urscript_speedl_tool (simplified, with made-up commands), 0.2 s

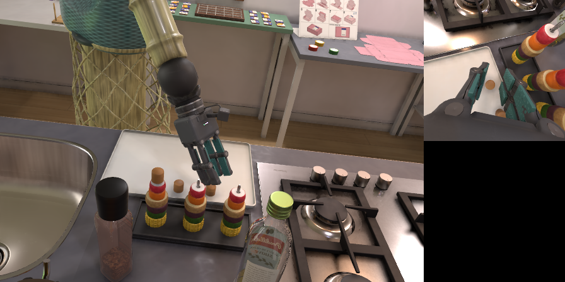R 67 521 634, 45 83 -34, -60 -1 -80, 34. Base. Camera 592, 6 56 82, 99 -11 0

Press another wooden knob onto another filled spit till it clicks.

speedl(in_tool([-0.015, -0.002, 0.025, 0.00, 0.00, 0.00]), a=5)
rq_move(178)
set_base([0.000, 0.000, 0.00])
